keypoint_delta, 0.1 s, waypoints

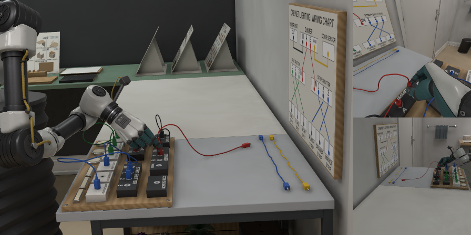R -87 454 1441, 60 74 29, 43 0 -90, 0, tips 16 37 124, 15 60 126, 7 45 64, -10 43 56, -22 42 51. Base. Camera 1363, -1 25 97, 100 6 0

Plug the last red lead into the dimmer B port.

R500511500497500503501500495t501509497i502490497m500500500r500500500l501499501 B500499500
